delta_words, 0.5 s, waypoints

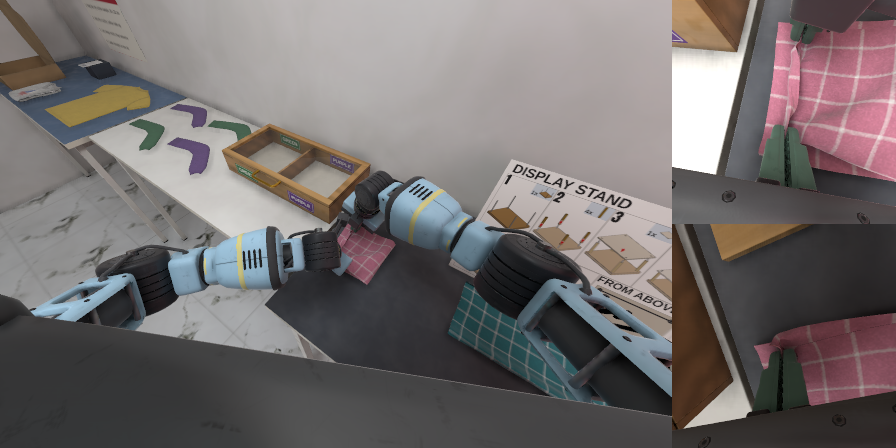R 60 568 464, -14 96 26, 76 27 -58, 2. L -9 565 366, 9 85 52, 78 27 -57, 2. Base. Head 8 50. Camera 1388, 0 77 64, 100 0 0

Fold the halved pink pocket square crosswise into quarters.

R right 0 open 20 L right 0 open 20 B500500500 E500500
